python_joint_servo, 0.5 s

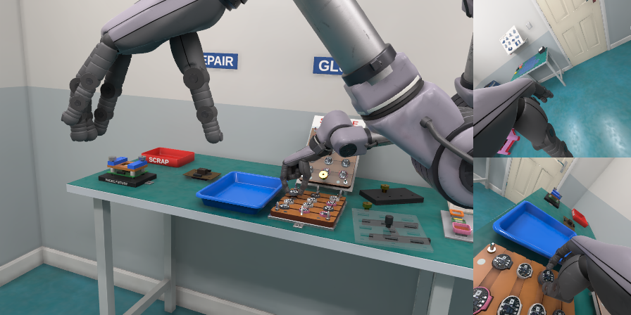R joints -20 28 101 -1 -51 49, 369 -467 47, 0 0 -100, 85 -52 0, 12, tips 14 27 124, 22 64 125, 5 45 63, -12 42 56, -28 40 51. L joints 33 -2 107 -2 -103 -1, 579 258 347, 0 0 -100, -100 0 0, 96, tips 15 12 123, 26 -105 124, 5 -106 125, -16 -106 122, -40 -102 103. Torso joints 552. Base. Camera 475 636 421, 6 -97 -25, -100 -7 4
right.servo_j([-0.353, 0.483, 1.754, -0.018, -0.893, 0.849])
right.gripper.move(0.012)
right.move_thumb(0.014, 0.027, 0.124)
right.move_index(0.022, 0.064, 0.125)
right.move_middle(0.005, 0.045, 0.063)
right.move_ring(-0.012, 0.042, 0.056)
right.move_little(-0.028, 0.040, 0.051)
left.servo_j([0.585, -0.042, 1.865, -0.043, -1.803, -0.012])
left.gripper.move(0.096)
left.move_thumb(0.015, 0.012, 0.123)
left.move_index(0.026, -0.105, 0.124)
left.move_middle(0.005, -0.106, 0.125)
left.move_ring(-0.016, -0.106, 0.122)
left.move_little(-0.040, -0.102, 0.103)
torso.move(0.552)
base.move(0.000, 0.000, 0.000)

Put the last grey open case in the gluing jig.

right.servo_j([-0.331, 0.450, 1.707, -0.054, -0.879, 0.865])
right.gripper.move(0.000)
right.move_thumb(0.017, 0.036, 0.122)
right.move_index(0.021, 0.055, 0.122)
right.move_middle(0.005, 0.045, 0.064)
right.move_ring(-0.012, 0.043, 0.056)
right.move_little(-0.027, 0.040, 0.051)
